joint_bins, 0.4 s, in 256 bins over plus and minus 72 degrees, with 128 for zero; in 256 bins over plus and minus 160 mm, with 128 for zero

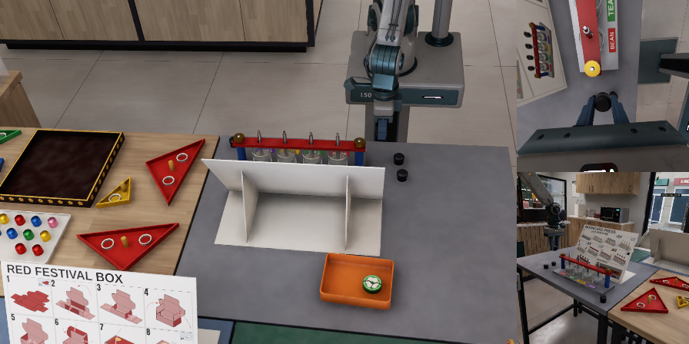R joints -19 16 -23 127 10 39 78, 439 -9 142, 0 0 -100, -100 -3 0, 28. Torso joints 529. Base. Camera 1677 3 1202, -69 -20 -69, -19 98 -10

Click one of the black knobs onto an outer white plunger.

142 125 122 116 126 143 111 0 128 128 128 128
